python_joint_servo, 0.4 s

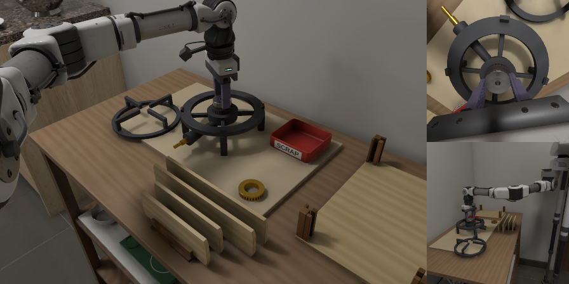R joints -56 84 89 71 -84 -89 12, 825 216 874, 0 0 -100, 45 89 0, 46. Torso joints 663. Base. Camera 242 -353 1329, 56 59 -59, 70 -71 -5
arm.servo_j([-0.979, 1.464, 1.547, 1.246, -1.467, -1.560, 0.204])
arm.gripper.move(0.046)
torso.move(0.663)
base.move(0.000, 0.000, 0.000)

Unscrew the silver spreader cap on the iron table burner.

arm.servo_j([-0.981, 1.458, 1.538, 1.252, -1.453, -1.572, -0.715])
arm.gripper.move(0.036)
